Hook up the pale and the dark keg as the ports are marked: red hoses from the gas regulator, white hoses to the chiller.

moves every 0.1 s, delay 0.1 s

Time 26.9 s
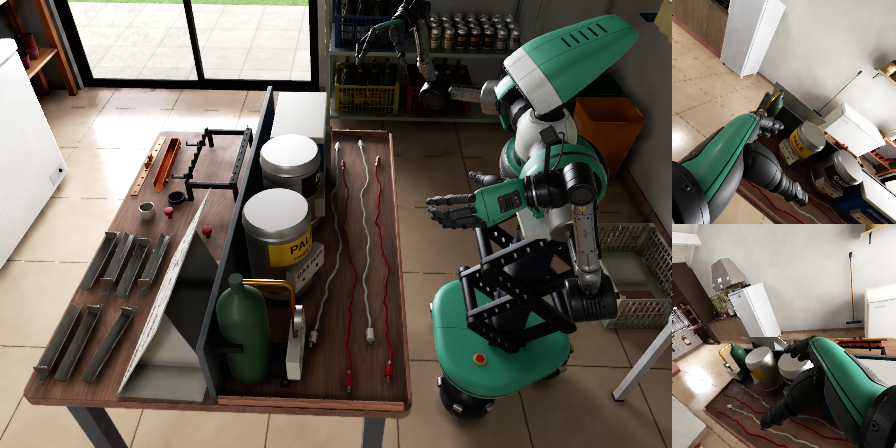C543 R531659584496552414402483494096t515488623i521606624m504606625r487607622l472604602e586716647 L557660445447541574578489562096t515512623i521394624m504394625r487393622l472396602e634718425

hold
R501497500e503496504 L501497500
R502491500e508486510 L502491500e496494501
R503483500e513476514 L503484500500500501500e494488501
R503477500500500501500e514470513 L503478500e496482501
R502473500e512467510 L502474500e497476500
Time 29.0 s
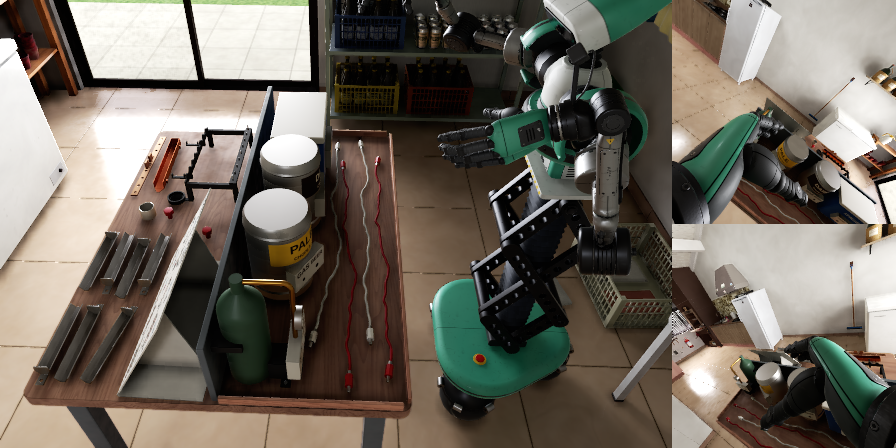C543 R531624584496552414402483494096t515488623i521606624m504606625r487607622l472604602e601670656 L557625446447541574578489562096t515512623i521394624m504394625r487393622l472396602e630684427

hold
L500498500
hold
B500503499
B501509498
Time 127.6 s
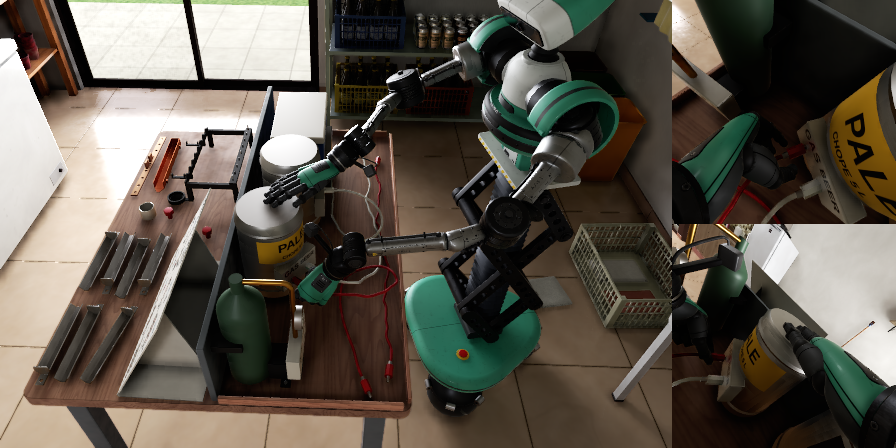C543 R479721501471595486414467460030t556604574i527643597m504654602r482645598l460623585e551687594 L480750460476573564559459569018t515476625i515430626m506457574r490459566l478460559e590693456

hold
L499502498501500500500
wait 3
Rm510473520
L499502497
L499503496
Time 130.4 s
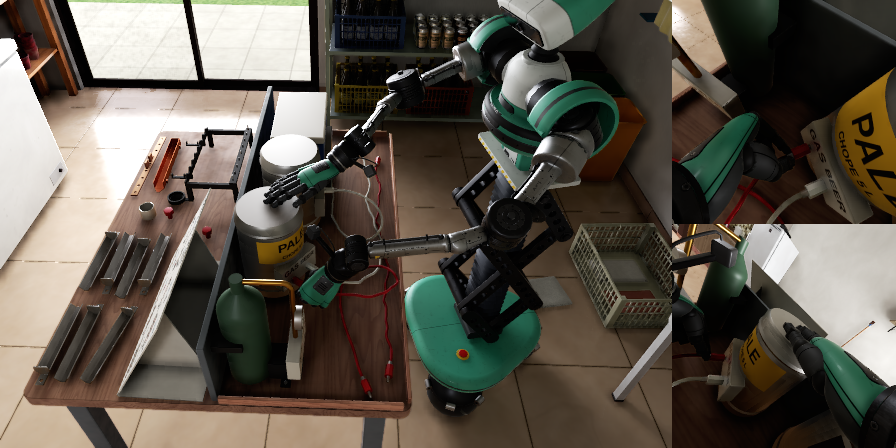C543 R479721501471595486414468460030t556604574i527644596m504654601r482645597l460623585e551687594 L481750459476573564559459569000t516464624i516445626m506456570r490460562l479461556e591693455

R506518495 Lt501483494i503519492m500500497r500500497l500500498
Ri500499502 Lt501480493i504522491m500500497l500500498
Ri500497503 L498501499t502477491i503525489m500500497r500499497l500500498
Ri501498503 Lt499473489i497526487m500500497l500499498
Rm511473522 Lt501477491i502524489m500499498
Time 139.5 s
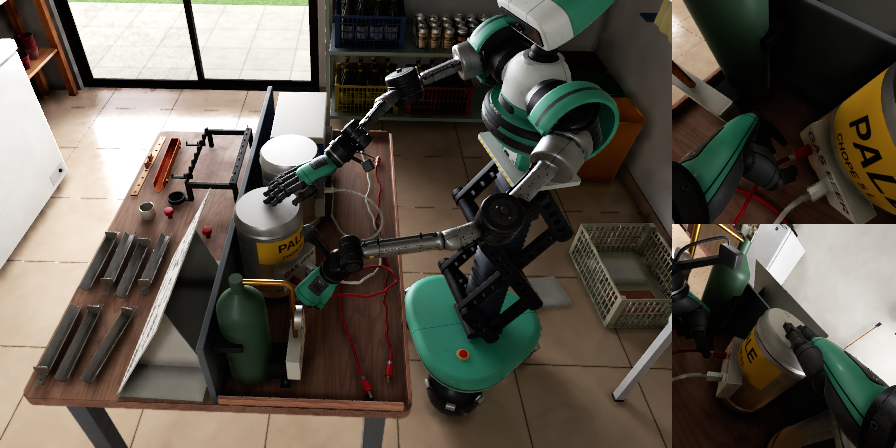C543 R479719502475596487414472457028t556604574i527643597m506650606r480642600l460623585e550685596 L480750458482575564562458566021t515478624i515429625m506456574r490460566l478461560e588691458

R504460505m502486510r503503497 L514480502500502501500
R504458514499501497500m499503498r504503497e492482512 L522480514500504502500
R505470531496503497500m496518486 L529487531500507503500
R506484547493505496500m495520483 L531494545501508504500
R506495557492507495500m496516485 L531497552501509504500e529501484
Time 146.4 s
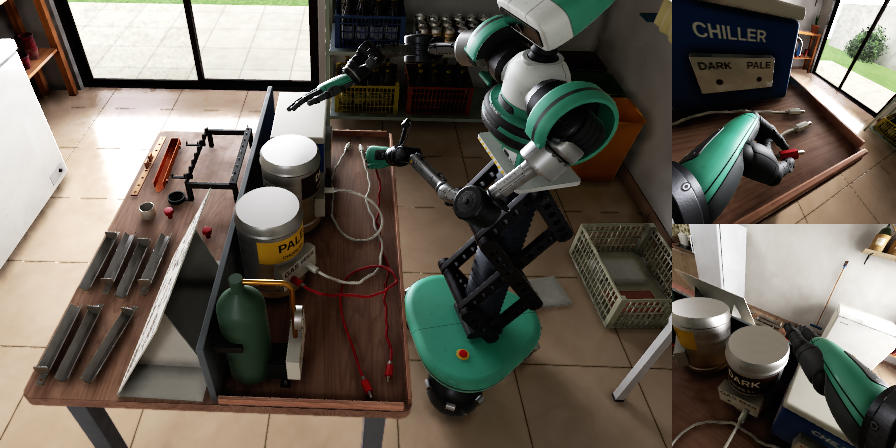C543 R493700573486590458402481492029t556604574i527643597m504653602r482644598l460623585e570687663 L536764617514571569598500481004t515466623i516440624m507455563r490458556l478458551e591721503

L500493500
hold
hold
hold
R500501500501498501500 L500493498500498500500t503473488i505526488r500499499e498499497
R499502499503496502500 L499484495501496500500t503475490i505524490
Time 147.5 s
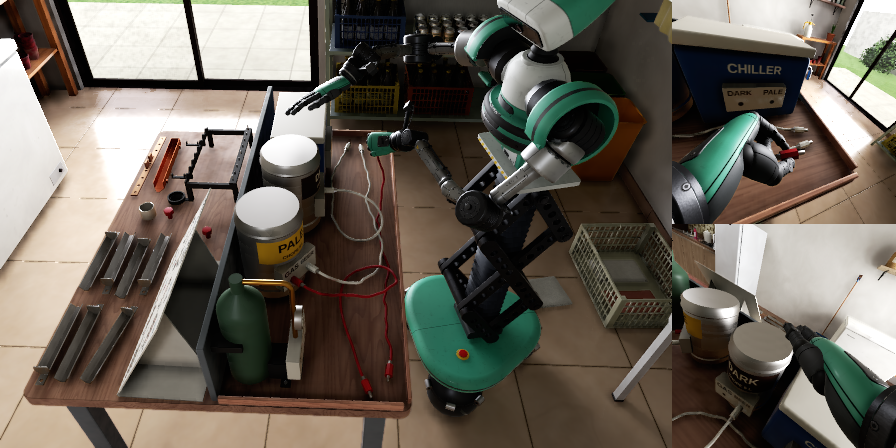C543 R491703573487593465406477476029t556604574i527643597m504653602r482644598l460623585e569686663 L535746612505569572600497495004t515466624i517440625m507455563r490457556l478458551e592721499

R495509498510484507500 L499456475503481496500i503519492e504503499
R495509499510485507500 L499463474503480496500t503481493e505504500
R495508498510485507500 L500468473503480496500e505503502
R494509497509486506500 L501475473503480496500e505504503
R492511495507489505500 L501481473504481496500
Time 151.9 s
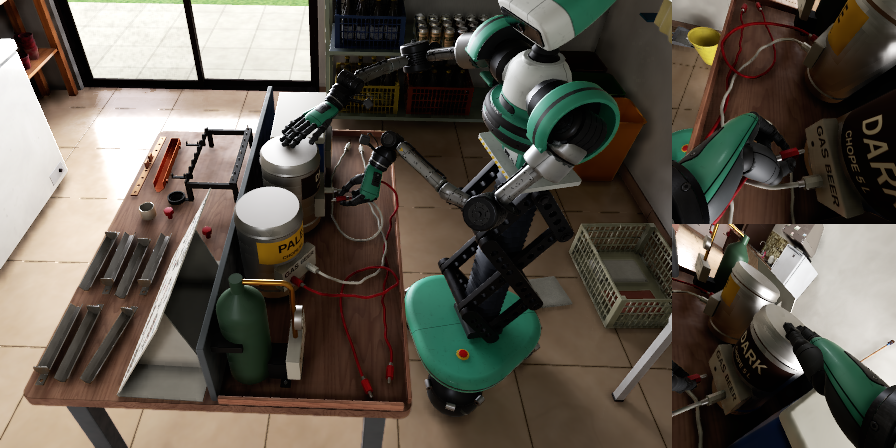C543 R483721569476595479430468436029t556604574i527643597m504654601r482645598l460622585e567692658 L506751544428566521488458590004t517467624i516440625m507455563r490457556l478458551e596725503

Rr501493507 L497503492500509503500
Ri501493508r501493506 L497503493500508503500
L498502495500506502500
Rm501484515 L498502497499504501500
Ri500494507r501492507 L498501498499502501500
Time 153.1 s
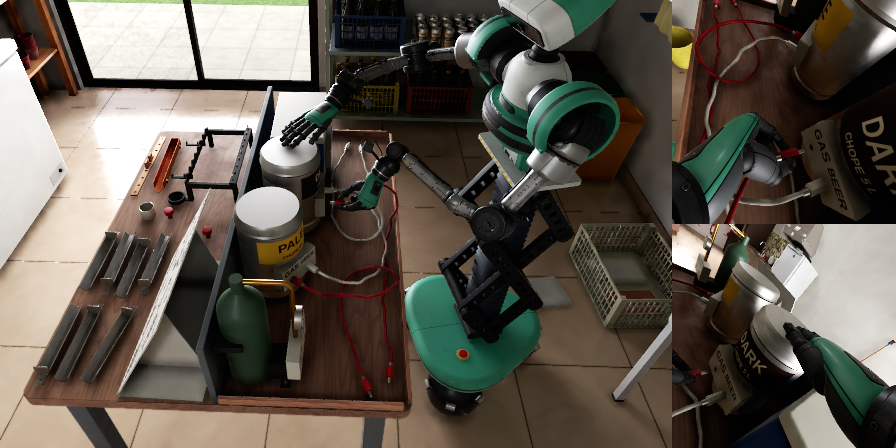C543 R483721569476595479430468436030t556604574i527643597m504654601r482644598l460622585e567691658 L505752541428562530502458591004t516467624i516440625m507455563r490457556l478458551e600727494

L490500498500500501500
Ri500494506m501483515 L488500499
Ri500494506r501493508 L490501499
Ri500493507m501483516 L492501499
Rr500493507 L494501499
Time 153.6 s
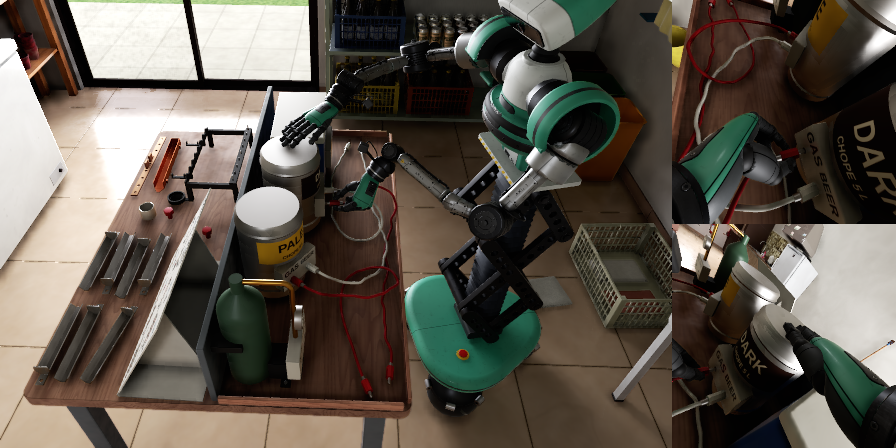C543 R483721569476595479430468436029t556604574i527643597m504654601r483645598l460622585e567691658 L501752540427562530503458591004t516467624i516440625m507455563r490457556l478458551e598726495

hold
hold
hold
R504517501r501494507 L497500500500500499500t501475489i504525489
R505517500 L497500500500500498500t502473488i505526488
R505517500m502482516 L497500500500500498500t502471488i505528487
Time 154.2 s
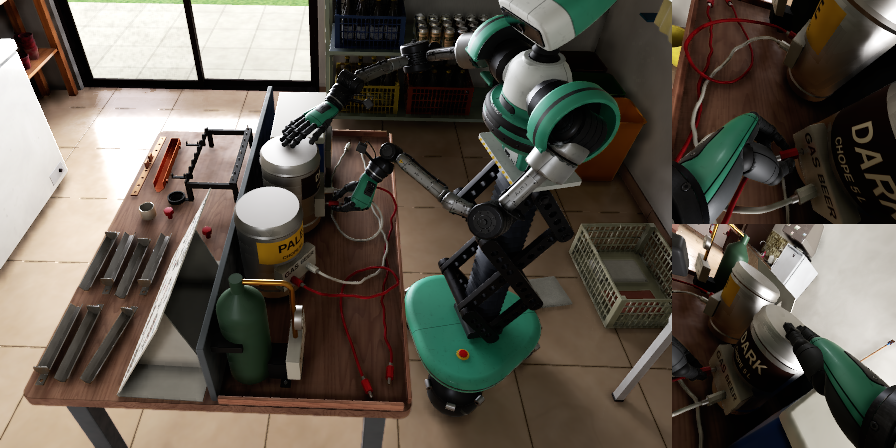C543 R483721569476595479430468437029t556604574i526643597m504654601r482645598l460622585e567691658 L500752540428562530502458591004t515467624i516440625m507455563r490457556l478458551e598725496

Rr502492507 L497500500500501498500
Rm503482516r502492508 L497500499500501498500
Ri501493508r502492507 L497499499500500498500e495497499
Ri501494507r502494506 L496500500
Rm504482516 L493500501500500499500
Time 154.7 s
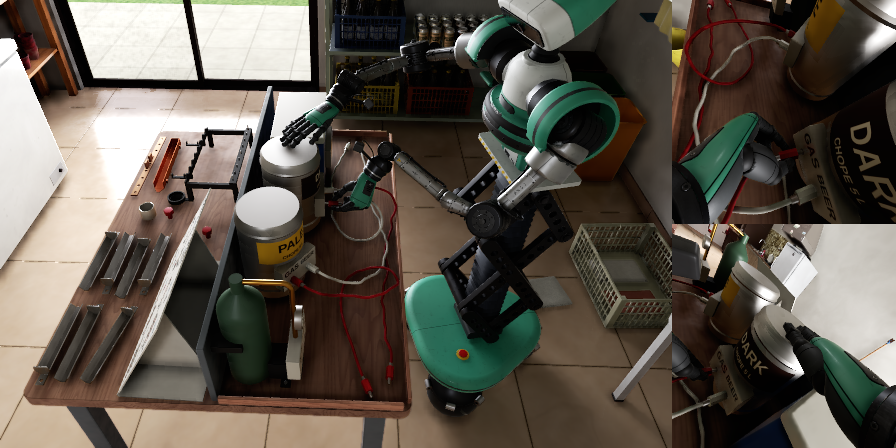C543 R484721569476595479429468437029t556604574i526643597m503654602r481644598l460622585e567692658 L500752540430565531501458591004t514466624i516440625m507455563r490457556l478458551e597725496

Ri502494507 L491500502
Ri502494506r503494506 L490500502
Ri502493507m504481516 L489500502
Ri502492508 L489500502
Ri503494506r503494507
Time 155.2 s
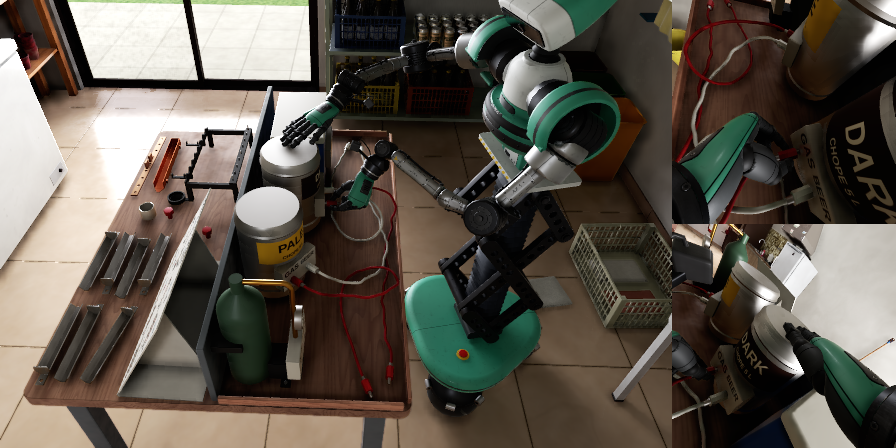C543 R484721569476595479429469437030t556604574i526643597m503654601r482645597l460622585e567692657 L498752540431566530500458591003t513466624i516439625m507455563r490457556l478458551e595724497

Rm505481517 L491500502t505472488
hold
hold
R506517500m506480518r504493507 L492500502500501499500
R507517500i504493506 L492499502501501497500
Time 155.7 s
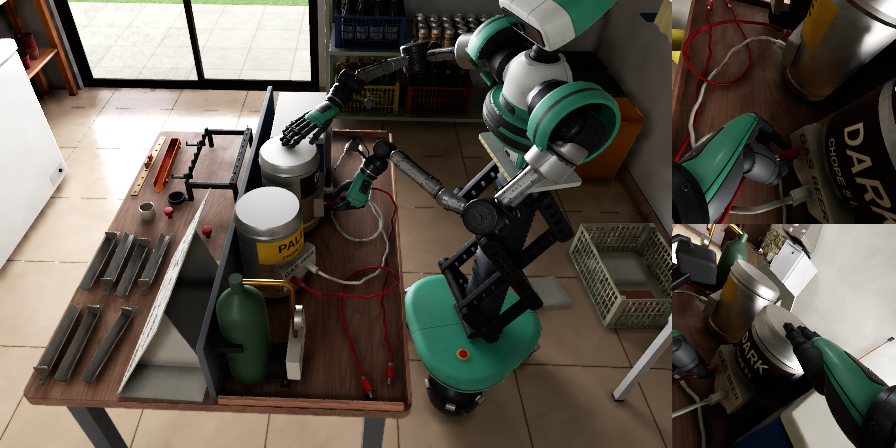C543 R484721569477595480428469438030t556604574i526644597m503654601r482645597l460622585e566692657 L497752540431566530500458591003t513466623i516439625m507455563r490457556l478458551e594723497

L491499503
Rm507479518 L490499504t506472488
R506517499 L489499504
Ri503494506 L489499504500501501500
Rm508479518 L489500503
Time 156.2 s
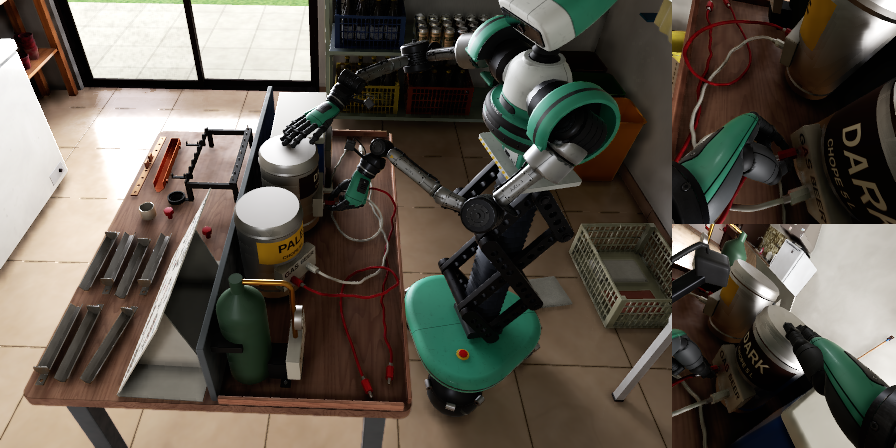C543 R484721569477595480428469438029t556604574i527643597m503654601r482645597l460622585e567692658 L496752540433568531499458591003t513465623i515439625m507455563r490457556l478458551e593722498

Ri503495506 L490500503
Rm508478519r505493507
Ri503494507m509478519
hold
R505520499r504493507 L492500502500503500500
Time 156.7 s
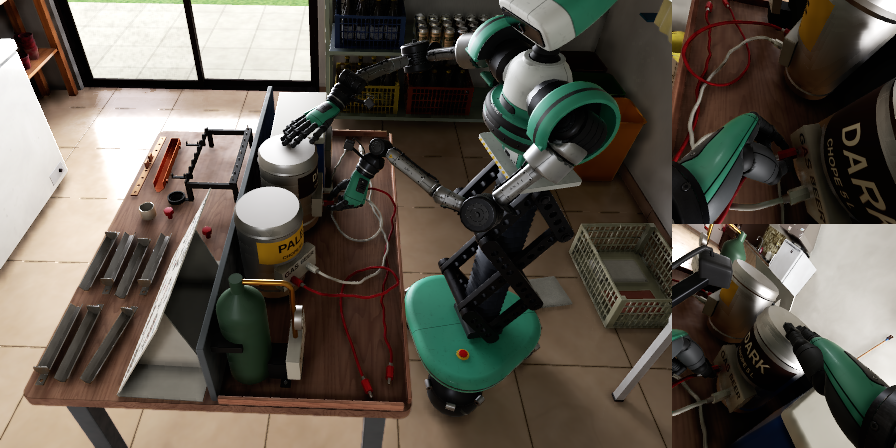C543 R484721569477595480427469439029t556604574i527643597m503654601r482645597l460622585e567692658 L496752540433568530499458591003t513465623i515439625m507455563r490457556l478458551e593722499

R505522498r504493507 L491499501500505500500
Ri502494506m510478519 L490499501500505500500
Rm510477519 L489498502
Rr504493508 L489499503
L488500504
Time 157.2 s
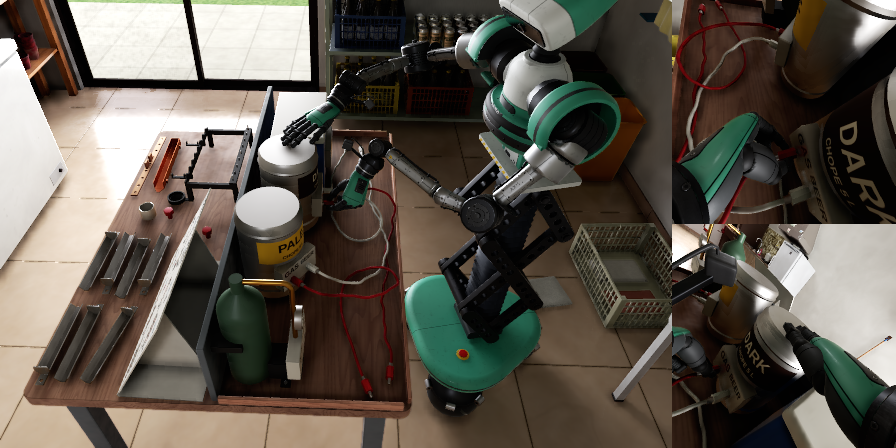C543 R484722569476595479428468439030t556604574i527643597m503654601r483645597l460622585e567692658 L496751540436569533502459591003t513465623i515439625m507455563r490457556l478458551e592722498

L487501504
Rm511476519
L489501503
Rr504493507 L490500502501501501500
Rm511476519 L490500503
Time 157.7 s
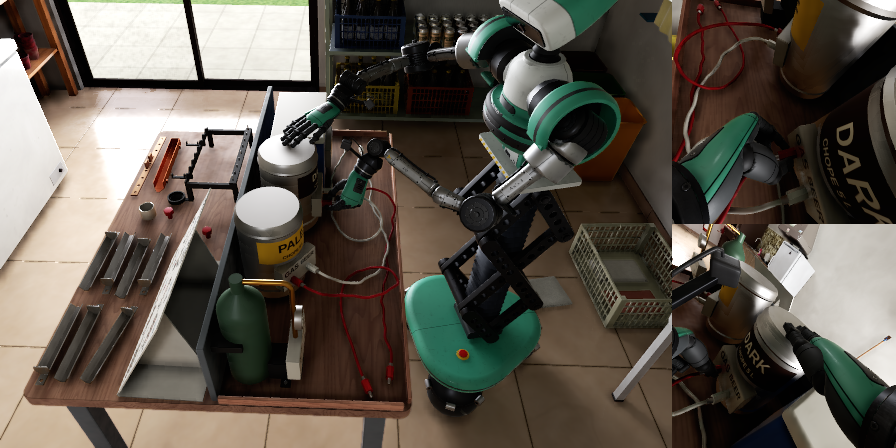C543 R484722569475595479428468439029t556604574i527643597m503654601r483645597l460622585e567692658 L495751540436569533502458591003t514465623i515439625m507455563r490457556l478458551e592721498

L491500504
hold
L491501504
Ri503495506
Rm511476520
Rm512476520
Ri503495505
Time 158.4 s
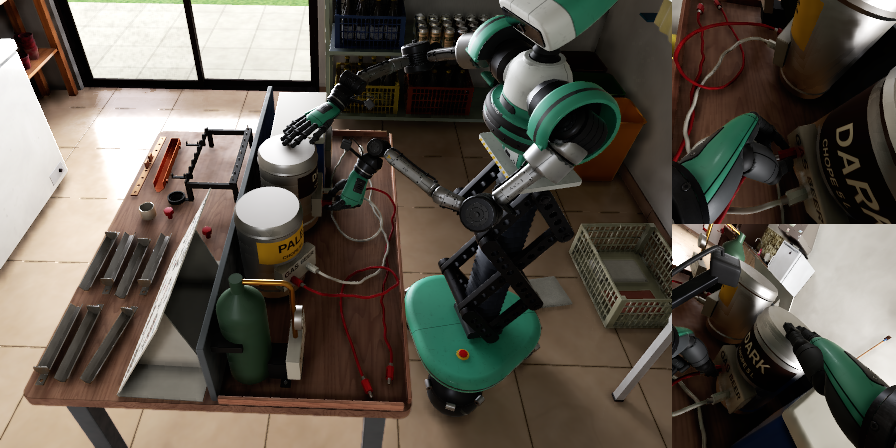C543 R484722569475595479428468439030t556604574i527644597m504654601r483645597l460622585e567692658 L495751540435569533502458591003t514465623i515438625m507455563r490457556l478458551e592721498

Rm512475520
R503519499i503496504 L494501502
R500517500r503493508 L498501501
R499515501i502495504 L500501501
R498515501i500495504r501493507 L501501501
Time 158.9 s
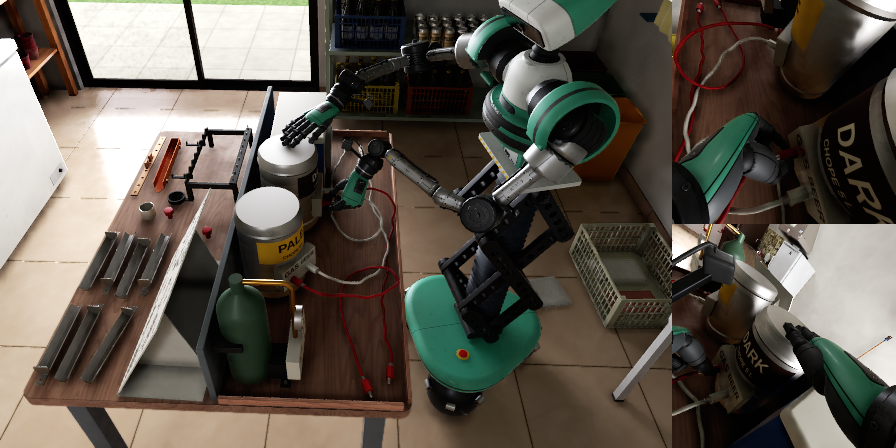C543 R483721570476595479428468439029t556604574i530643598m507653602r485644598l460622585e567692658 L495751540435568533503458591003t515465623i515439625m507455563r490457556l478458551e592722498

R499515500m508476519
R501516500i498495504m507477518r499494506
Rm506478517r498496504 Lt502472488
Ri497497504m506479516r497496503
Rm505479516 Lt501479491i504522491
Ri496497503m505480515r496497502 Lt500493498i501508498
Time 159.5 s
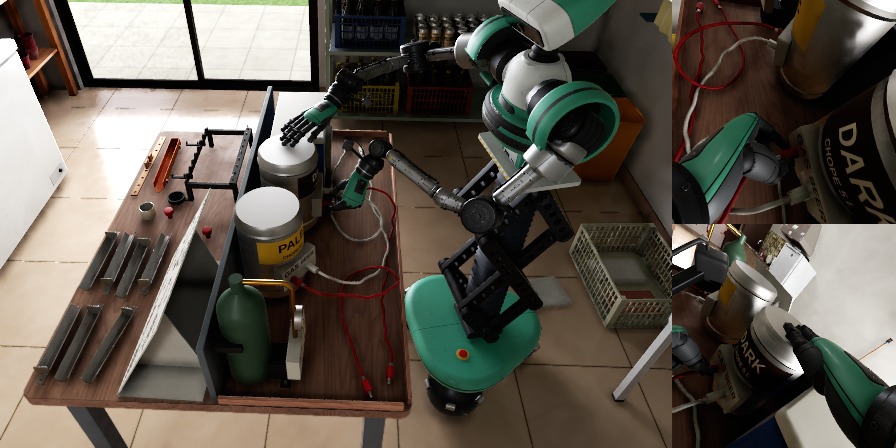C543 R482721570475595479429468437027t556604574i530640599m508651604r486642600l460622585e567691658 L495751540435568534503458591003t516465624i515439625m507455563r490457556l478458551e593722497

Ri496498502m504481515r495498502 Lt500501500i500499500
Ri496498502m504481515 Lt500501500i500499500
Ri496498503m504480516r496498502 Lt500502500i500499500
Ri496498503m504481516r496498503 L499501500t500502500i500499500
Ri497498502 Lt500507500i500495500m500500502r500501501l500501501
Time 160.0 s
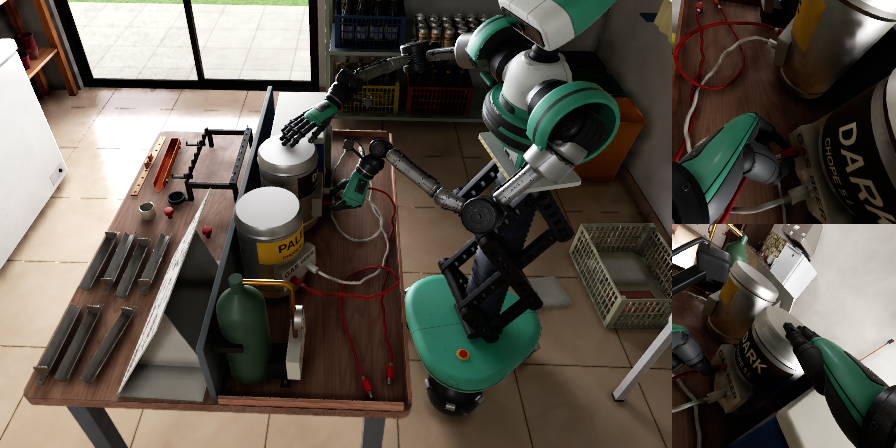C543 R483721570476595479429468437028t556604574i527641599m506652603r483643599l460622585e567691658 L495751540435568534503458591007t516467624i515436625m507455563r490457556l478458551e593722497

Ri497500501m505481516r497498502 Lt500512500i500488499m500500504r500501502
Ri498500500m505482516r498498502 Lt500513500i500486499m500501504r500502506l501502505
Rm505482516 Li500492500m500500506r500501504l500501504
Ri499496504 Li500498500m500500506r500503505l501502506
Ri500499500r498498502 Lm500500506r500502503
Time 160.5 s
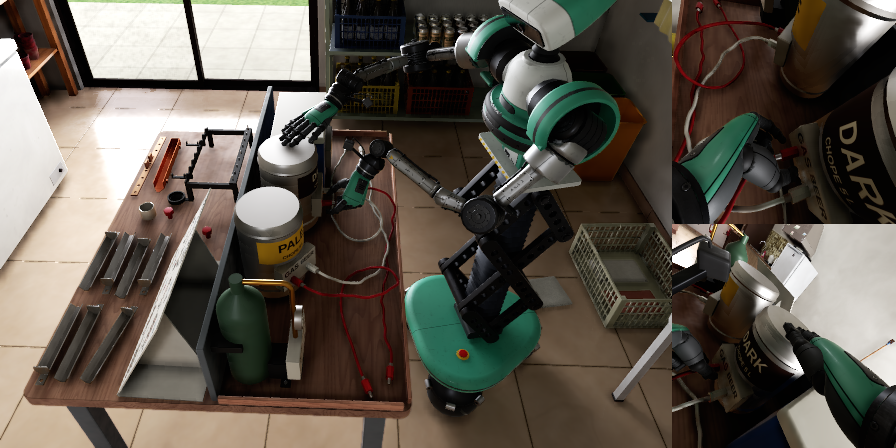C543 R483721570476595479430468437029t556604574i525643598m505653602r482644598l460622585e567691658 L496751541435568534503458591026t515480624i515422625m507456568r490459560l479460555e593722497

R500514500 Li500501500m500501504r500501503l501501504
R500509500i500500499m504482515 Lr500500502l500500502
R500501500i501500498r499499501 L499500499
R500487500i501501498m504483514 L502496498r500499502e499499495
R501473500i501502496r501501499 L506491497
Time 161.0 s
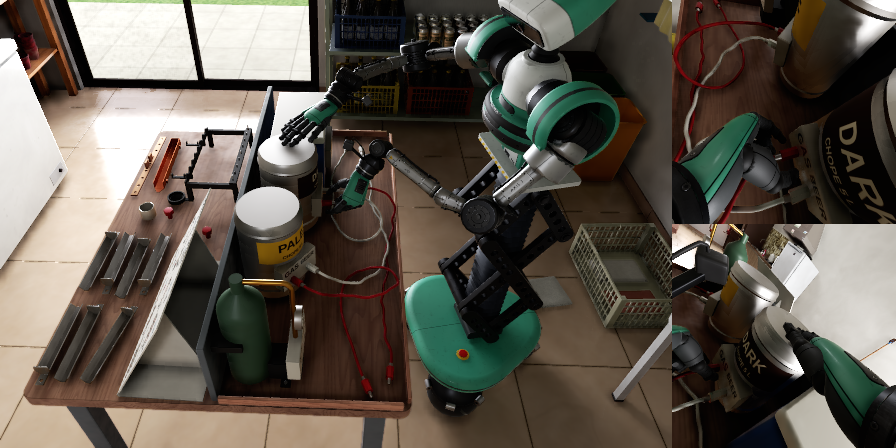C543 R483720570478595480429470436027t556604574i525641600m506651605r480643599l460622585e566691657 L495751540435568534503458591027t515482624i515424625m507457574r490461564l479461559e593722497

R502460501503500496500i501503496m502488510r502502498e490481497 L513484495500502500500
R503454502500502497500m499500500 L519480495499505501500
R505466505495507495500m496514489 L520484495498509504500
R507484507491511493500m496516486 L518491497497513505500
R506496509489513492500m497513488 L517495498496516505500
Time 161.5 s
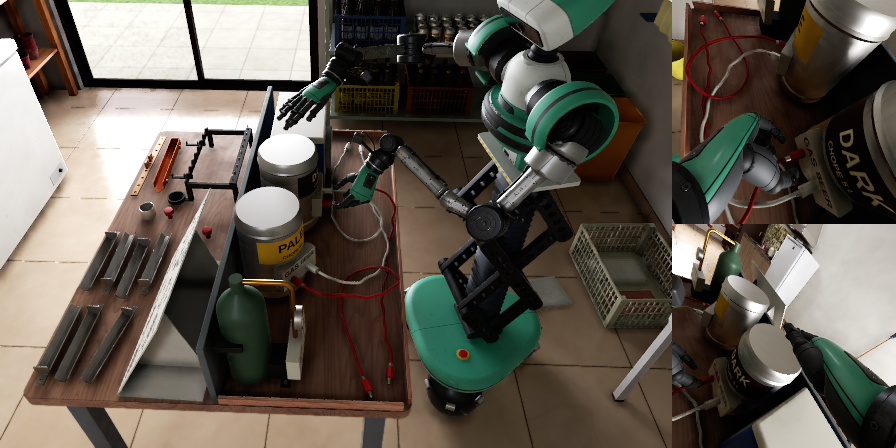C543 R484702571483597480424474440022t556604574i526641600m507641614r482645598l460622585e563684657 L502744538436567538511459591027t515482624i515424625m507457574r490460566l479461560e597723490

R506500509488513492500 L516496499496516505500
R506500509488514492500 L516497499497516505500
R507500508489513493500 L516496499497516505500e516496472
R507500507490512493500 L515496499497514505500e513494474
R506501506491510494500 L512496499497512504500
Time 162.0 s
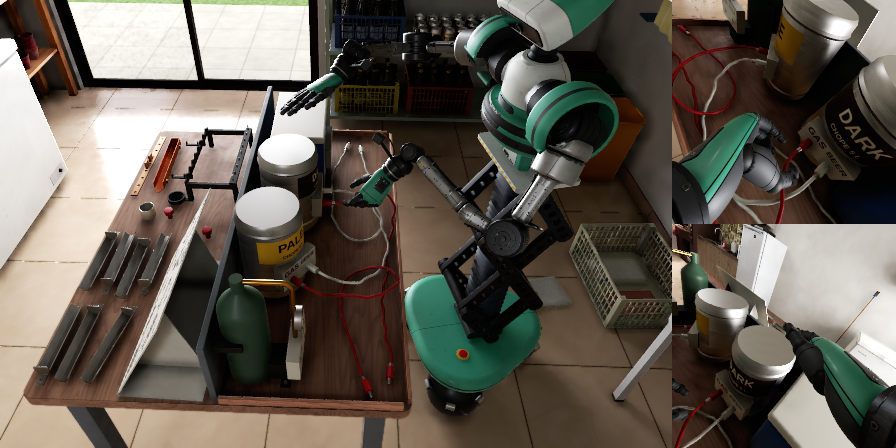C543 R487701575488592464409475466028t555604574i526641600m505653602r482645598l460622585e569685663 L511741538442564551540467586027t515482624i515424625m507457574r490460566l479461560e605724476

R504501505493508496500 L509498499498509503500
R502500503496505497500 L506499500499505502500
hold
R500500500 L500499500500501500500
R500500500500500500500
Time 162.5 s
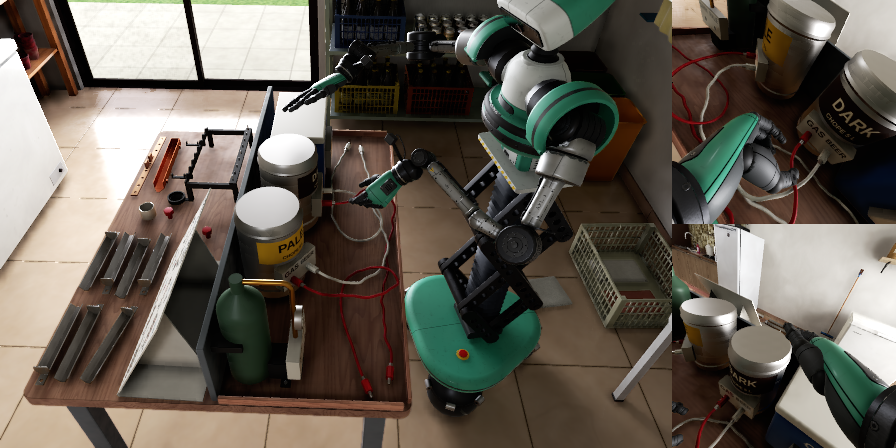C543 R489701576489589455404478480028t555604574i526641600m505653602r482645598l460622585e572685666 L515740537446563557552472581027t515482624i515424625m507457574r490460566l479461560e609722469

hold
R501500500
hold
L501500500
L501499499
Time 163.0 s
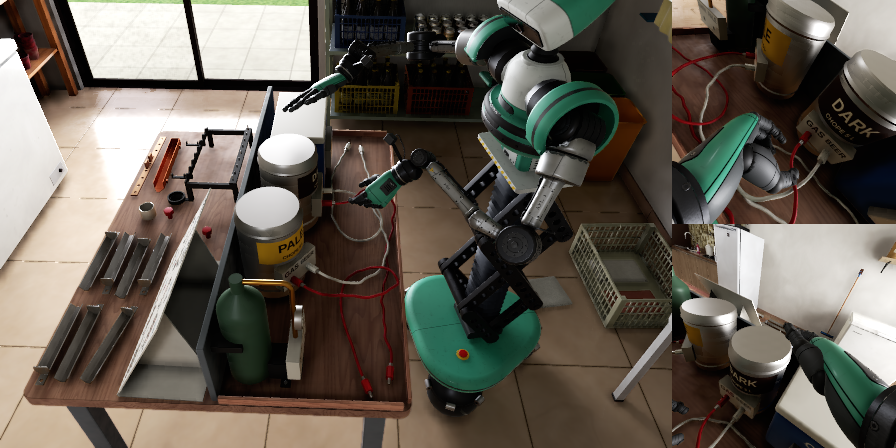C543 R490701576489589455404478480028t555604574i526641600m505653602r482645598l460622585e572685666 L515740537447563557553472580027t515482624i515424625m507457574r490460566l479461560e609722469

L501499499
hold
hold
B500498498
B499491494
L500500501 B497481487
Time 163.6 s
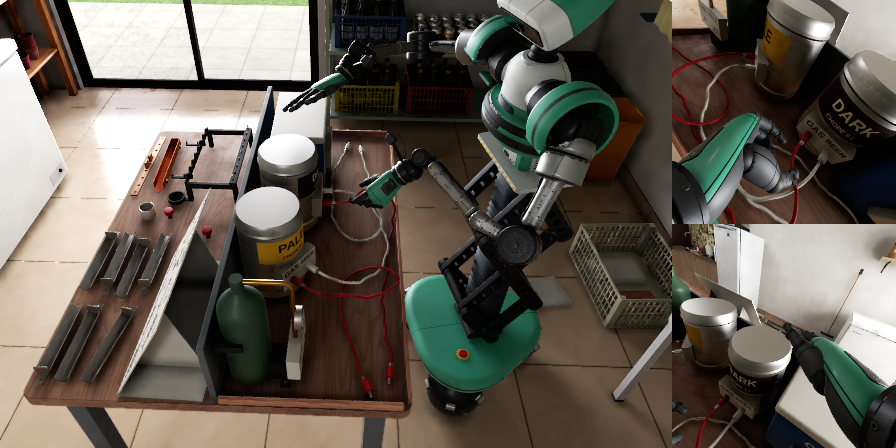C543 R490701576489589455404478480028t555604574i526641600m505653602r482645598l460622585e572685666 L515739537447563557553472580027t515482624i515424625m507457574r490460566l479461560e609722469

B496471480
B495462474
B494456470
B493452468
B493451466
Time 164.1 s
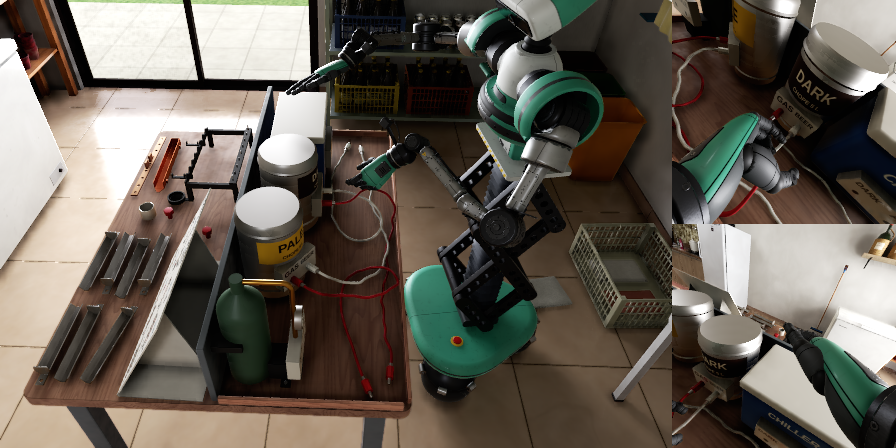C543 R491701603486589456403478488028t556604574i526641600m505653602r482645598l460622585e580685686 L513740562452563561559472576027t515482624i515424625m507457574r490460566l479461560e602722487

B493452467
B493455469
B494460472
B496467477
B497476484
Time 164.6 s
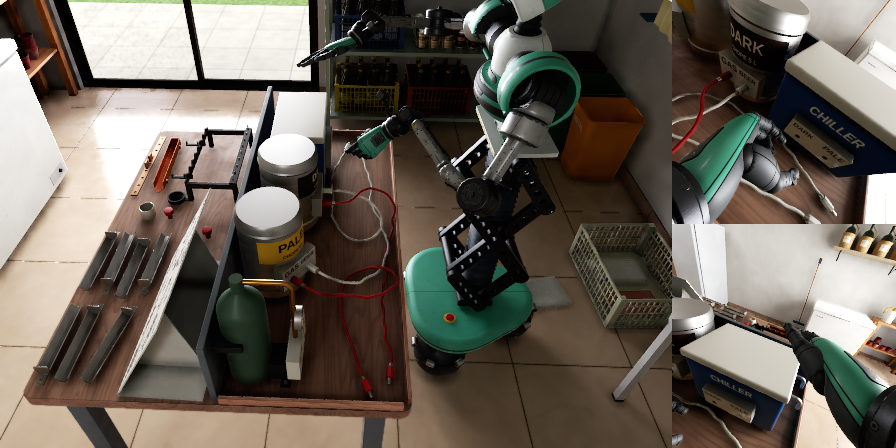C543 R497701644481589458402478499028t556604574i526641600m505653602r482645598l460622585e595685716 L515739601459563566567472569027t515482624i515424625m507457574r490460566l479461560e594722515

B498487491
hold
hold
hold
hold
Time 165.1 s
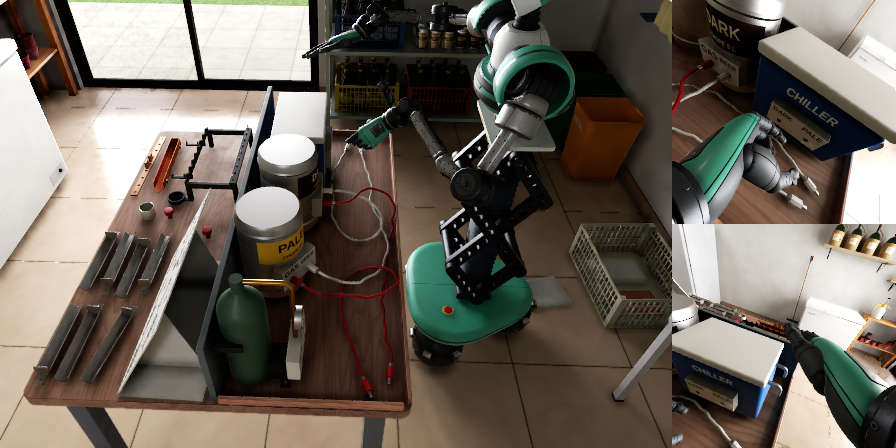C543 R500701655479589459402478502028t556604574i526641600m504653602r482645598l460622585e600685724 L516739611461563567569472566027t515482624i515424625m507457574r490460566l479461560e592722523

hold
hold
hold
hold
hold
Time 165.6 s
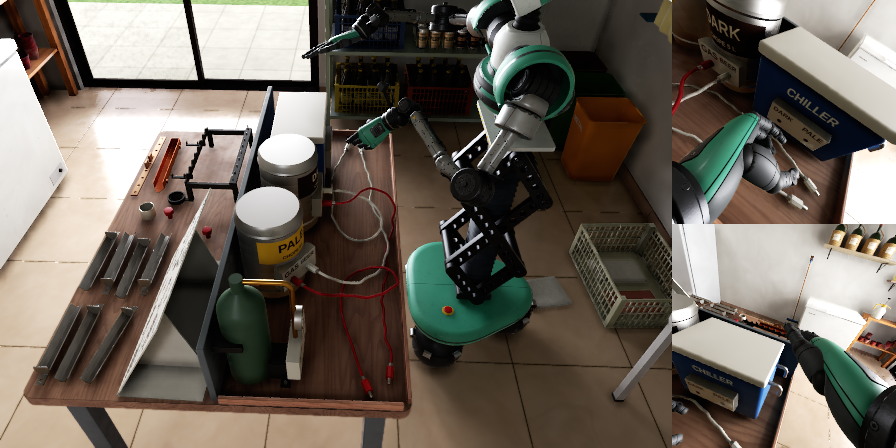C543 R499701655479589459402478502028t555604574i526641600m504653602r482645598l460622585e600685724 L516739611461563567569472566027t515482624i515424625m507457574r490460566l479461560e592722523

hold
L500501502499502501500t500498500i500501500
L499502504499504502500t500496500i500504500
L498504506498508504500
L497506508497511505500t500496500i500504500
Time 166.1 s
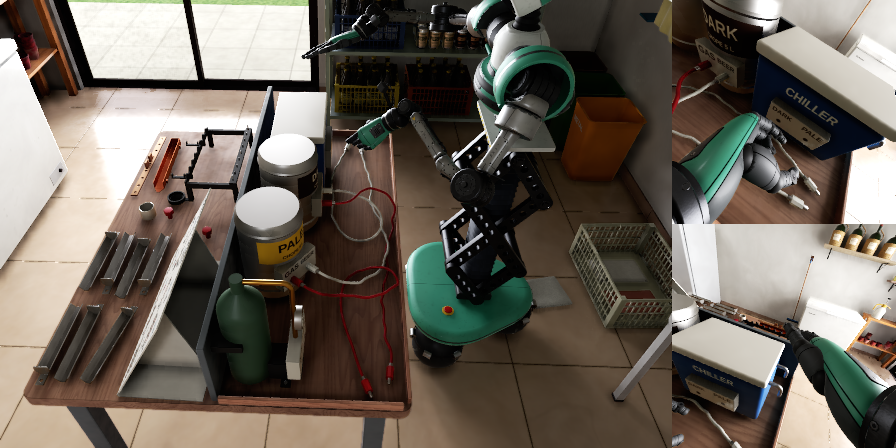C543 R499701655479589459402478502028t556604574i526641600m504653602r482645598l460622585e600685724 L516740612462563568571473565025t515481624i515425625m507457574r490460566l479461560e592722523

L496508511497514506500i500504500
L496509513497516507500t500497500
L496509514496517507500t500499500
L496508514496517508500t500489498i501511498m500500498r500500498l500500498
L495508514496516508500t499500500i500501500m499500500r499500500l501500500
